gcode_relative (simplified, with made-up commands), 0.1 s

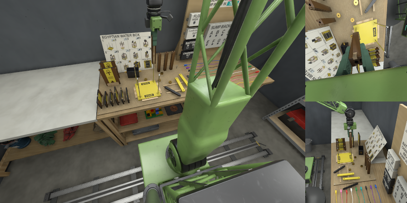R 622 13 311, 0 0 -100, -100 -1 0, 23. Camera 11 176 599, 57 -15 -81, -25 -97 0

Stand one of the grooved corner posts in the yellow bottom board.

G91 G1 X0.0 Y0.0 Z-3.6 A0.0 B0.0 C0.0 S11.9
